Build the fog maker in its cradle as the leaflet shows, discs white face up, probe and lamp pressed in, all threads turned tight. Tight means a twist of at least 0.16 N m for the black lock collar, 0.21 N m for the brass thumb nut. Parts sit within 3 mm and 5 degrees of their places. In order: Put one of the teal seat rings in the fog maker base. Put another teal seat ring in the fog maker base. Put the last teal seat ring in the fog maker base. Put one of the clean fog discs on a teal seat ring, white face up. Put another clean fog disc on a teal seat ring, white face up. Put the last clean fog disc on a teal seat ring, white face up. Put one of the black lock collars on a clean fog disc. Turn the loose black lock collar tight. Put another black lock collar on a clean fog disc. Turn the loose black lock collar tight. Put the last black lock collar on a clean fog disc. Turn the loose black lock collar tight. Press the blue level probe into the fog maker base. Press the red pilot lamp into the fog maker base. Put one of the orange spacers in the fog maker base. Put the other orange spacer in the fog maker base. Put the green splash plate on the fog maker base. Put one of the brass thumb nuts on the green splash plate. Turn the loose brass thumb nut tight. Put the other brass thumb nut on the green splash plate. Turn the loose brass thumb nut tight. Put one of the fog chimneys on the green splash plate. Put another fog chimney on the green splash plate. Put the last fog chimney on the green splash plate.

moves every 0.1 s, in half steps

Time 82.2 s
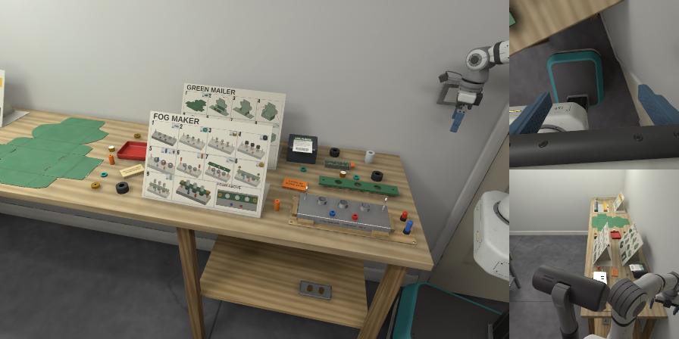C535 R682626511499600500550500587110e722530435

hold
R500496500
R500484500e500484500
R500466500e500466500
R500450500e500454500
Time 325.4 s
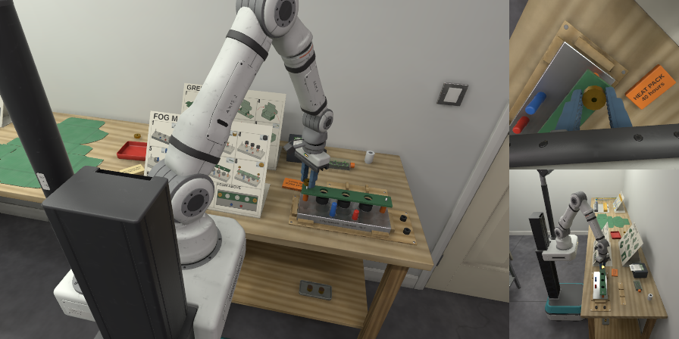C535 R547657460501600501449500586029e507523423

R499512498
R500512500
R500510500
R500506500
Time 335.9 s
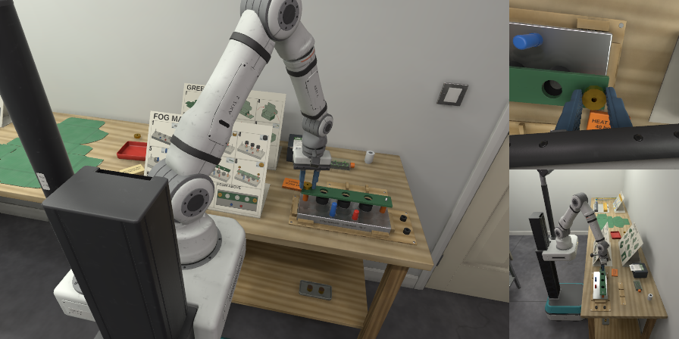C535 R548660460500600501400500502029e508525424

R500500500500594500500
R500500500500572500500
R500500500500542500500
hold
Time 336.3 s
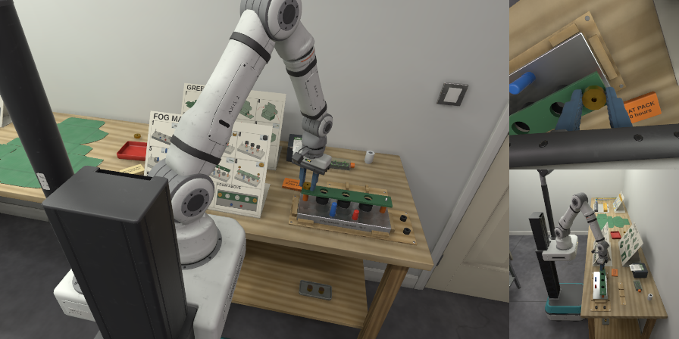C535 R548660460500600501418500558029e508525424

hold
hold
R500500500500500500510
R500500500500500500507
hold
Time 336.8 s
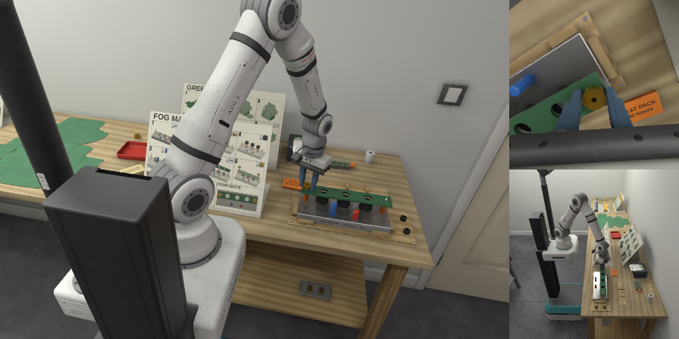C535 R548660460500600501420500560034e508525424

hold
R500500500500476500500
R500498500500432500500
R500498500500398500500
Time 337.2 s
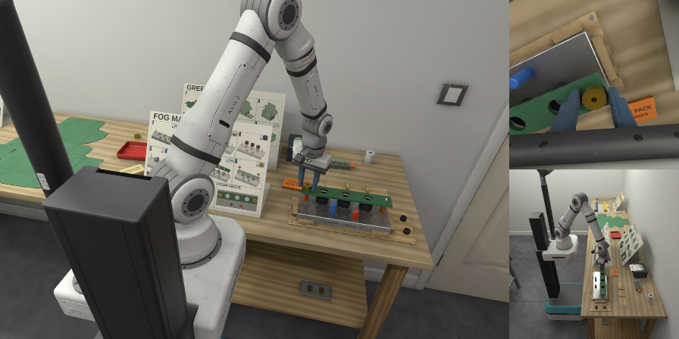C535 R548660460500600501410500544036e508525424

R500500500500384500500
R500500500500382500500
R500500500500382500500
R500500500500384500500
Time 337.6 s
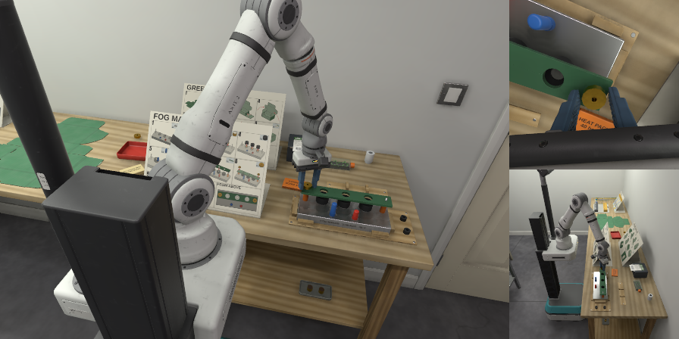C535 R548660460500600501406501465036e508525424

R500500500500384500500
R500500500500382500500
R500500500500382500500
R500500500500382500500
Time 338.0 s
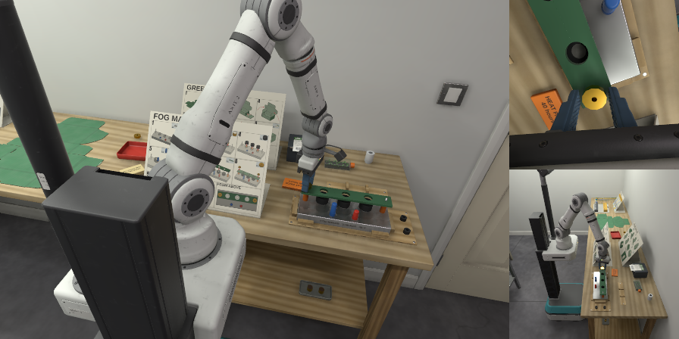C535 R548660460500600501461501408036e508525424

R500500500498382501500
R500500500498382501500
R500500500500384500500
R500498500500384500500
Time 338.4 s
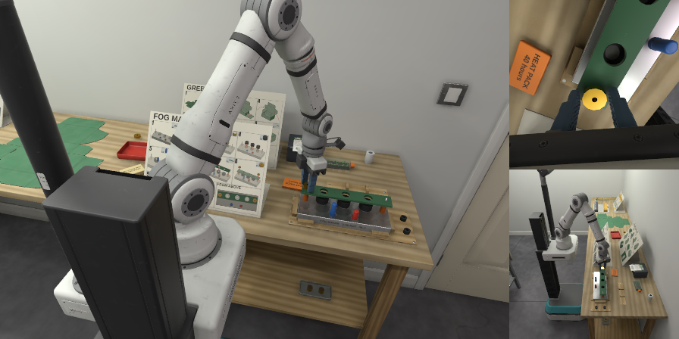C535 R548660460500600500540500409036e509525424

R499498498500382500500
R500500500500382500500
R500500500500382500500
R500500500500384500500
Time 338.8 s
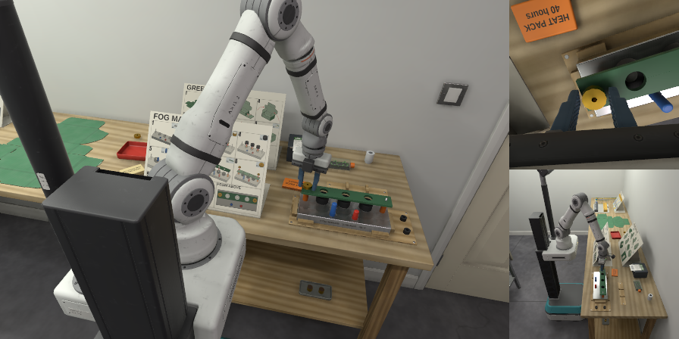C535 R548660460501600501594500467036e508525424

R500500500500384500500
R500500500500382500500
R500500500500382500500
R499500498500382500500
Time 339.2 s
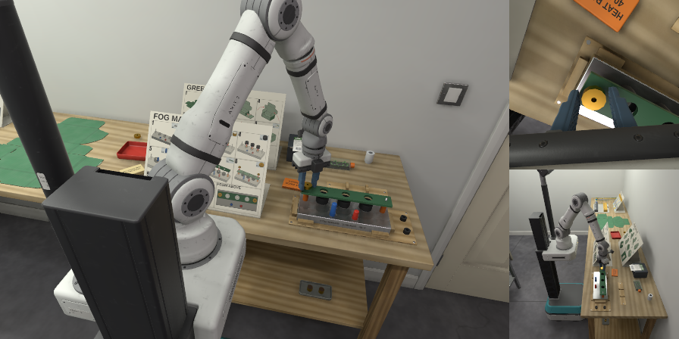C535 R548660460500600501589499546036e508525424

R499500498500384500500
R500500500500400500500
R500498500500430500500
R500498500500462500500
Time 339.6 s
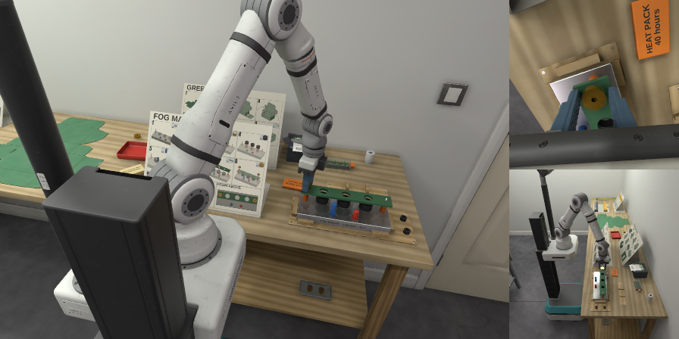C535 R548660460500600501544499590036e509525424

R500500500500484500500
R500500500
hold
R500500500500502500464
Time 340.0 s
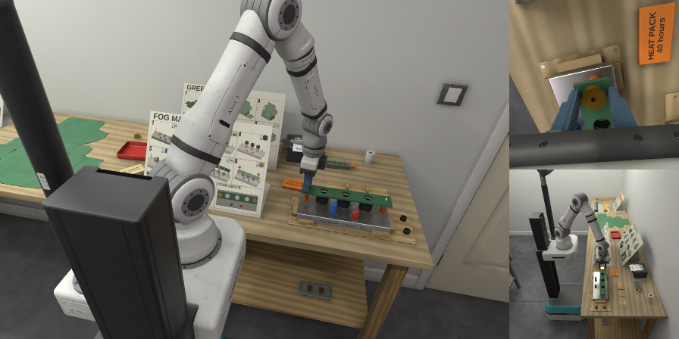C535 R548660460500600501534499594036e508525424

hold
R500500500
hold
R500500500500524500500
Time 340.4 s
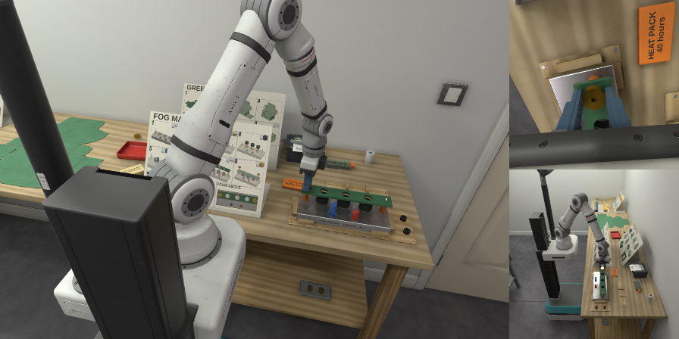C535 R548660460500600500534499594028e509525424

R500500500500566500500
R500500500500600500500
R500500500500612500500
R500500500500614500500
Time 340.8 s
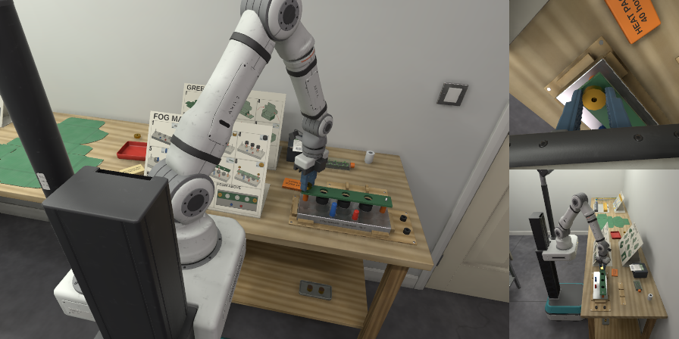C535 R548660460500600501580499560028e509525424

R500500500500616500500
R500500500500616500500
R500500500500616500500
R500500500500614500500
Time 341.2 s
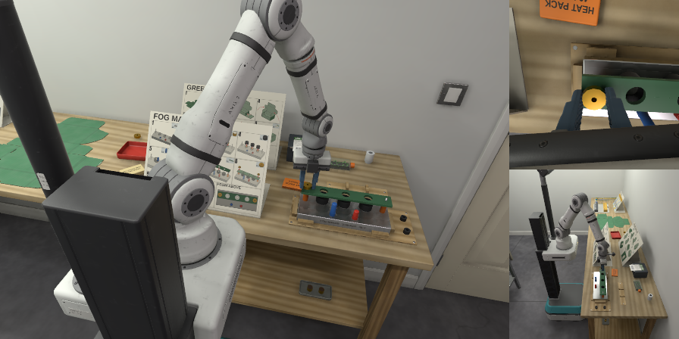C535 R548660460500600501599500484028e509525424

R500500500500614500500
R500500500500614500500
R500500500500616500500
R500500500500616500500
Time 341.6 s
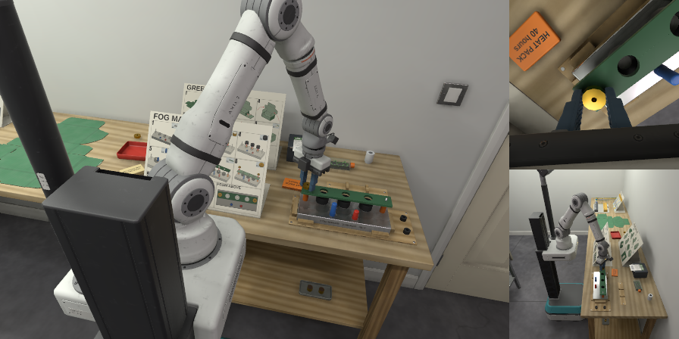C535 R548660460500600501558500418028e509525424

R500500500500616500500
R500500500500614500500
R500500500500614500500
R500500500500616500500
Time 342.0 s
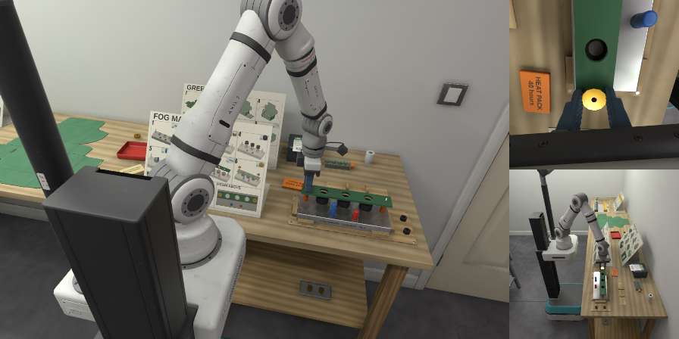C535 R548660460501600501482501402028e509525424

R500500500500616500500
R500500500500616500500
R500500500500614500500
R500500500500614500500
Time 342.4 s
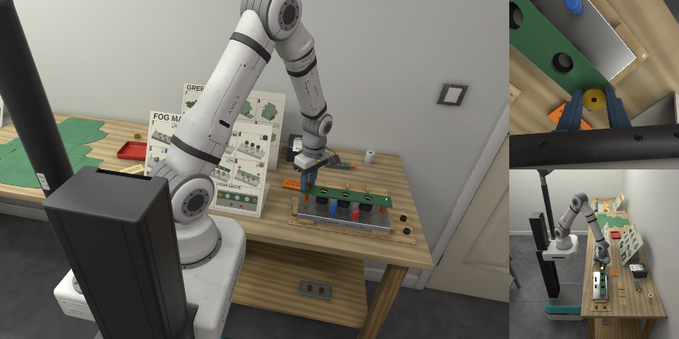C535 R548660460500600500417501445028e509525424

R500500500500614500500
R500500500500616500500
R500500500500616500500
R500500500500604500500
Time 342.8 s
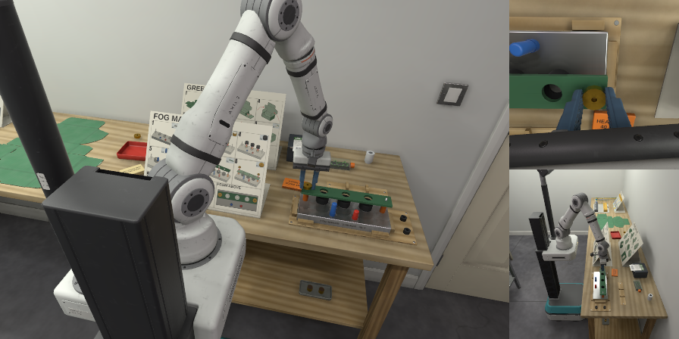C535 R548661460500600500402500521027e509525424

R500500500500586500500
R500500500500558500500
R500500500500528500500
hold
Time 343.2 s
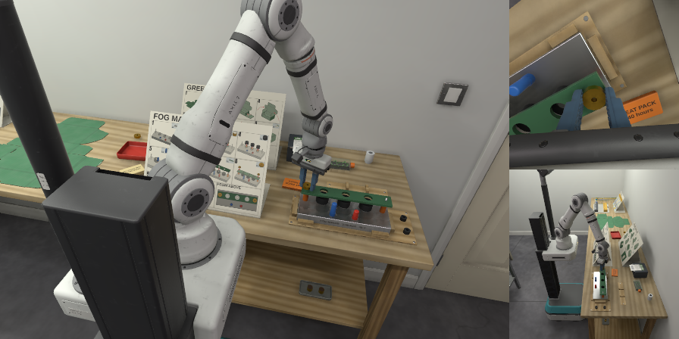C535 R548661460500600500420500560027e509525424

hold
R500500500500500500510
R500500500500500500509
hold
hold
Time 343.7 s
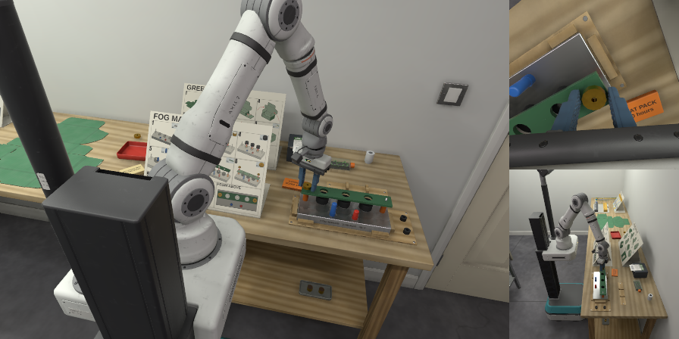C535 R548661460500600500420500561037e509525424

R500498500500492500500
R500498500500454500500
R500500500500410500500
R500500500500386500500
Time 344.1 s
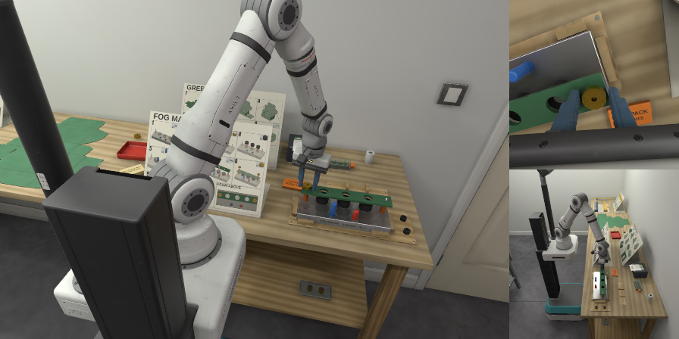C535 R548660460500600500406500534036e509525424

R500500500500382500500
R500500500500382500500
R500500500500380500500
R500500500500380500500
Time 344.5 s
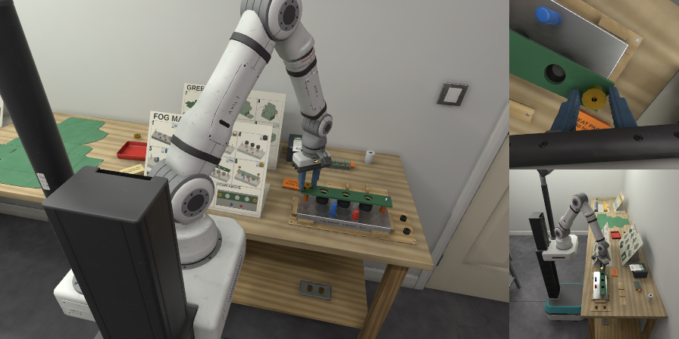C535 R548661460501600500411501454036e509525425

R500500500501380502500
R499500498501382502500
R499500498500382500500
R500498500500380500500
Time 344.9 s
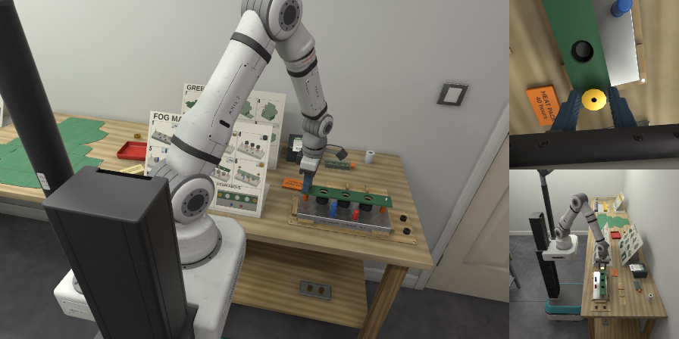C535 R548661460500600501463501407036e509525424

R500498500500380500500
R500500500500380500500
R500500500500382500500
R500500500500382500500
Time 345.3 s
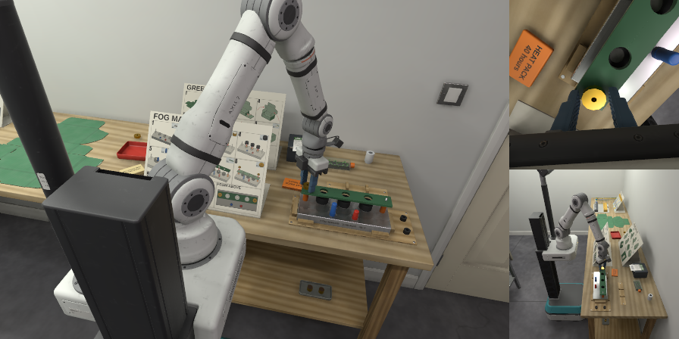C535 R548660460500600501553500415036e509525424

R500500500500382500500
R500500500500380500500
R500500500500380500500
R500500500500380500500
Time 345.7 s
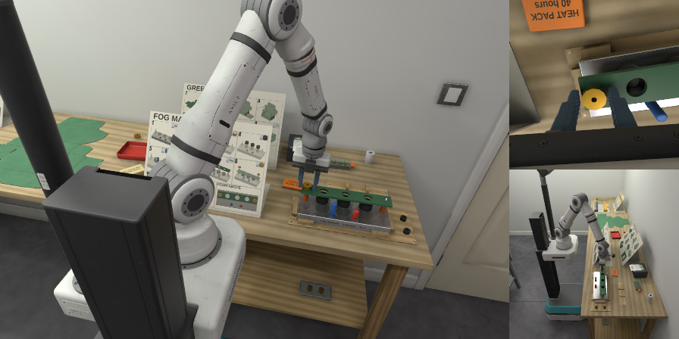C535 R548661460500600501598500482036e509525424

R500500500500382500500
R500500500500382500500
R500500500500380500500
R500500500500380500500
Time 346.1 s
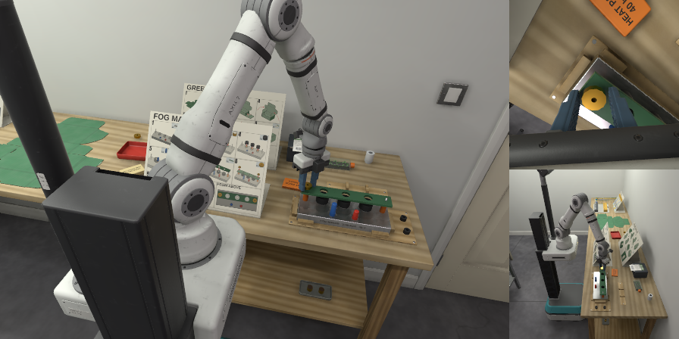C535 R548661460500600500580500560036e509525425

R500500500500380500500
R500500500500382500500
R500498500500386500500
R500498500500414500500
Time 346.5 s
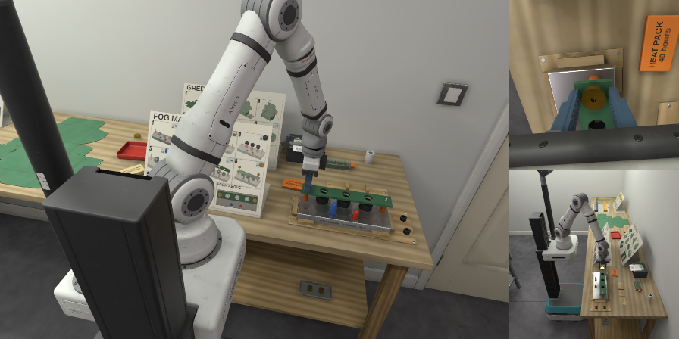C535 R548661460500600500521500598036e509525425

R499500498500446500500
R499500498500476500500
hold
R500500500500498500500
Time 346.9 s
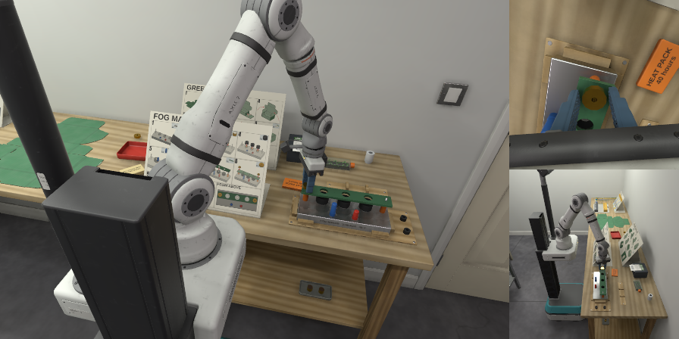C535 R548661460500600500486500599036e509525425

R500500500500500500464
hold
hold
hold
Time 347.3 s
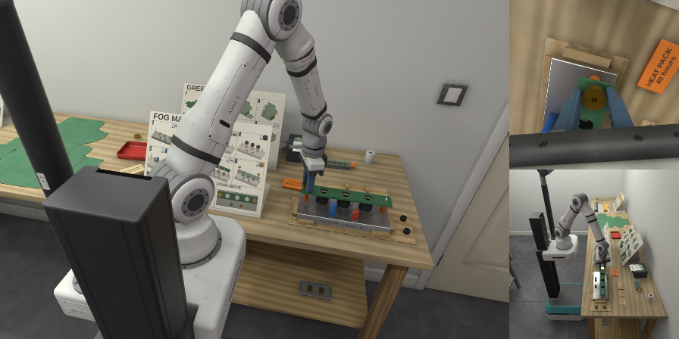C535 R548661460500600500486500599028e509525425

hold
hold
R500500500500508500500
R500500500500544500500
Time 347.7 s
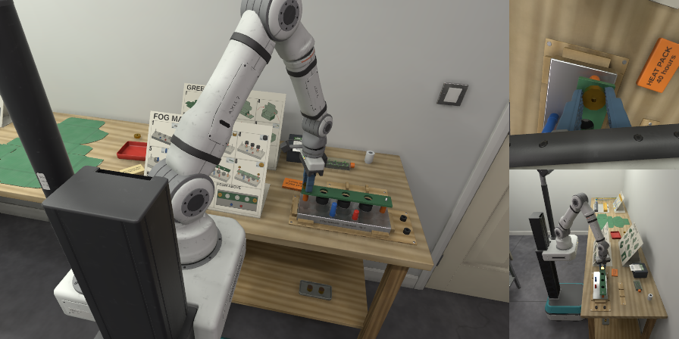C535 R548661460500600500488500599027e509525425

R500500500500586500500
R500500500500612500500
R500500500500616500500
R500500500500616500500
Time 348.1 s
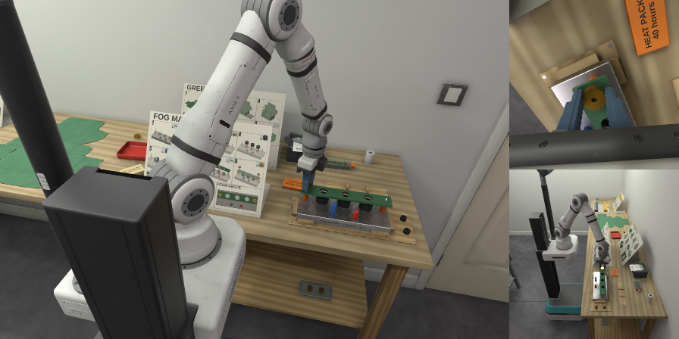C535 R548661460500600500561500579027e509525425

R500500500500618500500
R500500500500618500500
R500500500499618498500
R500500500499616498500
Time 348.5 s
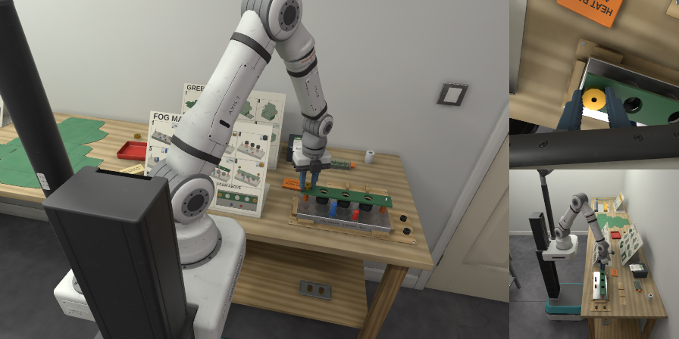C535 R548661460500600500598500520027e509525425

R500500500500616500500
R500500500500616500500
R500500500500618500500
R500500500500618500500
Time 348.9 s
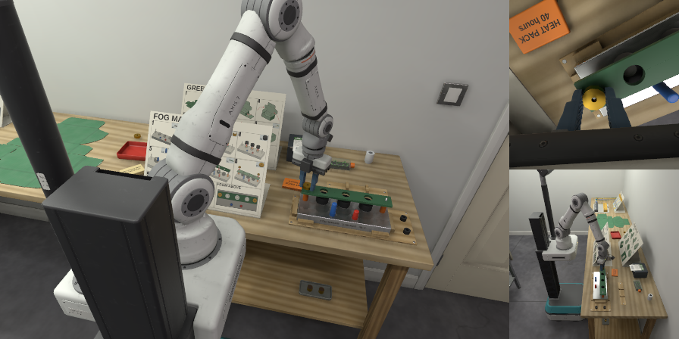C535 R548661460500600501576500435027e509525424

R500500500500618500500
R500500500500616500500
R500500500500616500500
R500500500498618501500
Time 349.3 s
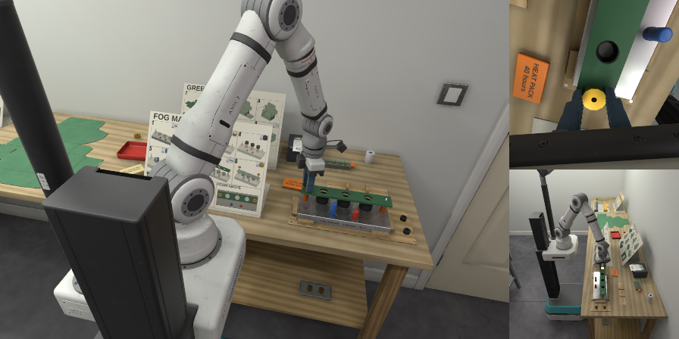C535 R548661460500600501505501400027e509525424

R500500500498618501500
R500500500498618501500
R500500500498616501500
R500500500498616501500
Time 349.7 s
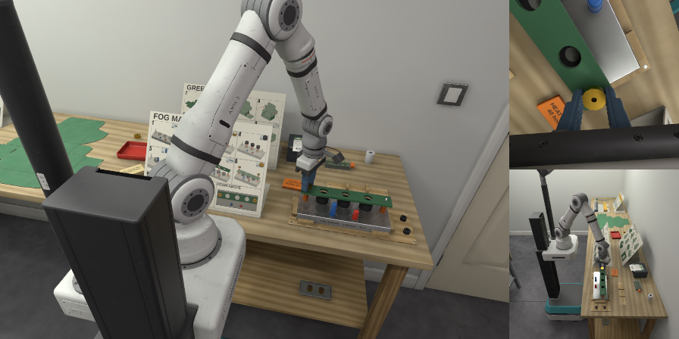C535 R548661460500600501431501428027e509525424

R500500500498616501500
R500500500498618501500
R500500500500618500500
R500500500500618500500
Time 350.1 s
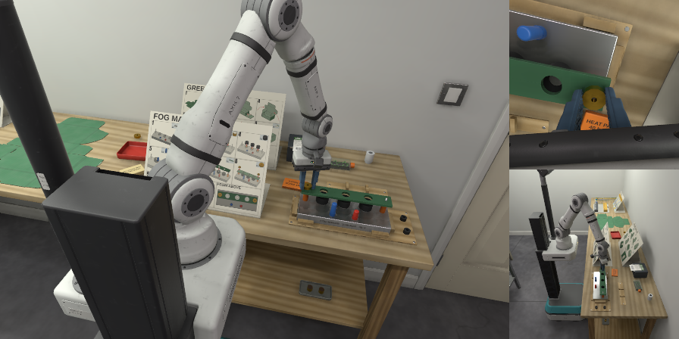C535 R548661460500600501400500500027e509525425

R500500500500614500500
R500500500500596500500
R500500500500572500500
R500500500500542500500
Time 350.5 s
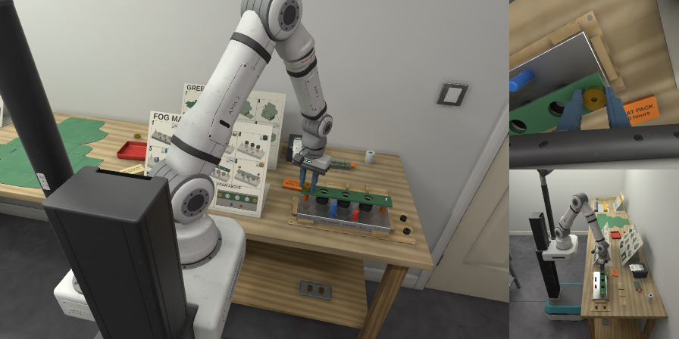C535 R548661460500600501416500554027e509525425

hold
hold
hold
R500500500500500500510
R500500500500500500509
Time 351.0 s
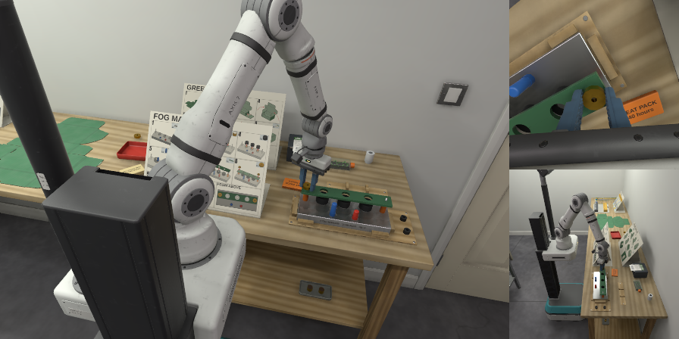C535 R548661460500600501420500560030e509525425

hold
hold
R500500500500476500500
R500500500500436500500
